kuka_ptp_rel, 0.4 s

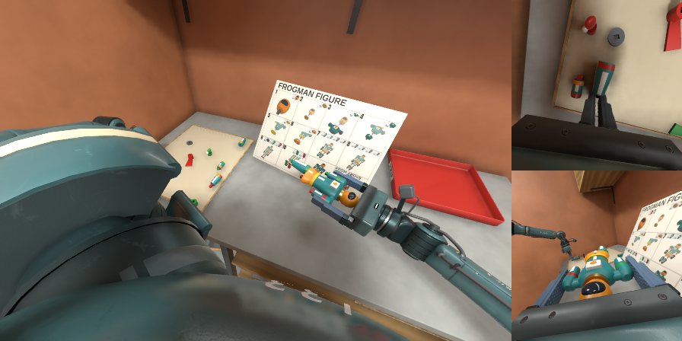R joints 62 14 -92 75 3 36 -121, 438 174 155, -11 99 6, 99 11 0, 102. L joints 96 123 -116 86 -91 62 -8, 135 689 26, 11 5 -99, 47 -88 0, 7. Torso joints 393. Base. Head 47 44. Camera 86 60 525, 49 53 -69, 73 -68 0

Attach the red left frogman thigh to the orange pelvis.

R: PTP_REL {A1 -0.24, A2 -0.16, A3 -0.02, A4 -0.42, A5 -0.04, A6 0.26, A7 -0.17}
R: GRIP(91.6)
L: PTP_REL {A1 -2.94, A2 1.21, A3 8.81, A4 10.47, A5 -2.31, A6 7.60, A7 -1.93}
L: GRIP(0.0)
SET_torso({t1 2.2})
